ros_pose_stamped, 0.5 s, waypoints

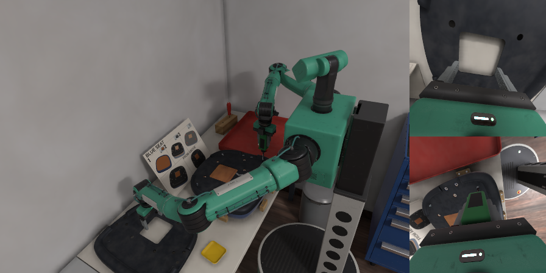R 336 -117 973, 3 -1 -100, -100 10 -3, 42. L 647 491 818, 0 -1 -100, 4 100 -1, 88. Base. Camera -120 1047 1877, 49 -67 -56, -84 -53 -10
right_pose: {position: {x: 0.3358, y: -0.1167, z: 0.9731}, orientation: {x: -0.672, y: 0.740, z: -0.014, w: 0.005}}
right_gripper: {position: 0.0418}
left_pose: {position: {x: 0.6471, y: 0.4908, z: 0.8178}, orientation: {x: -0.019, y: -1.000, z: 0.004, w: 0.000}}
left_gripper: {position: 0.0880}
base: {forward: 0.0000, left: 0.0000, turn_left: 0.000}

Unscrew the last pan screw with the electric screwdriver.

right_pose: {position: {x: 0.3366, y: -0.1171, z: 0.9645}, orientation: {x: -0.673, y: 0.740, z: -0.012, w: 0.008}}
right_gripper: {position: 0.0317}
left_pose: {position: {x: 0.6474, y: 0.4906, z: 0.8179}, orientation: {x: -0.019, y: -1.000, z: 0.003, w: 0.001}}
base: {forward: 0.0001, left: -0.0001, turn_left: 0.000}
